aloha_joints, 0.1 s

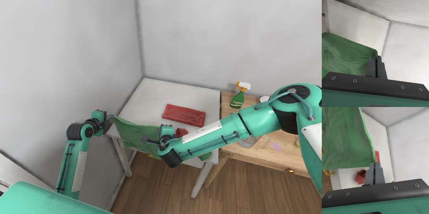R joints 89 -2 -128 103 8 -70 44, 563 141 1009, 81 37 -46, 50 0 87, 2. L joints -5 11 20 119 28 -59 76, 564 415 1008, 87 -1 -50, 50 1 87, 3. Torso joints 792. Base. Head 16 44. Camera 134 25 1586, 69 20 -70, 28 -96 0
[-0.091, 0.194, 0.355, 2.082, 0.488, -1.026, 1.332, 0.02, 1.550, -0.031, -2.239, 1.797, 0.143, -1.217, 0.766, 0.02, 0.792, 0.000, 0.000, 0.000, 0.279, 0.767]

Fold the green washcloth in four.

[-0.090, 0.195, 0.355, 2.083, 0.487, -1.030, 1.333, 0.00, 1.551, -0.031, -2.239, 1.797, 0.144, -1.216, 0.765, 0.00, 0.792, 0.000, 0.000, 0.000, 0.281, 0.767]
